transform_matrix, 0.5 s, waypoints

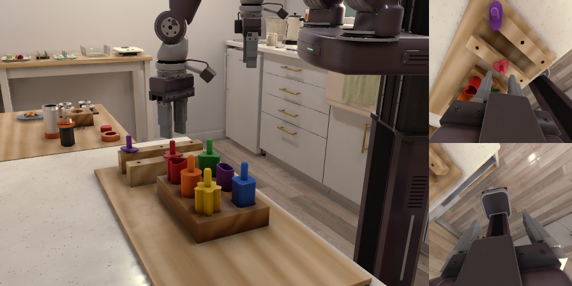R 284 -98 241, 0 0 -100, 0 -100 0, 94. L 482 218 129, 0 0 -100, -60 -80 0, 36. Base. Camera 406 1091 397, -2 -95 -32, -100 2 1
right matrix: 1.000 0.000 -0.002 0.284 0.000 -1.000 -0.002 -0.098 -0.002 0.002 -1.000 0.241; gripper: 0.094
left matrix: 0.796 -0.605 0.003 0.482 -0.605 -0.796 0.003 0.218 0.001 -0.004 -1.000 0.129; gripper: 0.036
base: 0.000 0.000 0.000

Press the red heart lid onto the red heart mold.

right matrix: 1.000 0.000 -0.001 0.284 0.000 -1.000 -0.001 -0.098 -0.001 0.001 -1.000 0.241
left matrix: 0.797 -0.605 0.005 0.486 -0.605 -0.797 0.001 0.213 0.004 -0.004 -1.000 0.102
